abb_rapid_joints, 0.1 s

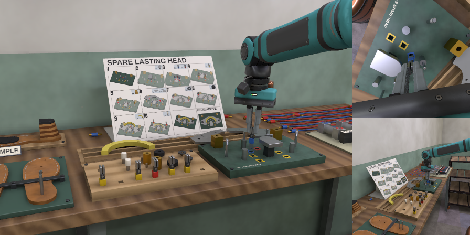R joints 63 6 97 0 76 36, 354 -586 71, 0 0 -100, 99 -17 0, 10. Base. Camera 348 403 379, 23 -93 -28, -97 -24 2
MoveAbsJ [63.5,6.2,97.4,0.0,76.3,36.3], vmax, fine, tool0;
g_MoveTo 10.1;
Set_base [0.0,0.0,0.0];

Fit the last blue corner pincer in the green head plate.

MoveAbsJ [63.5,6.2,97.6,0.0,76.1,36.3], vmax, fine, tool0;
g_MoveTo 0.1;
Set_base [0.0,-0.1,0.0];
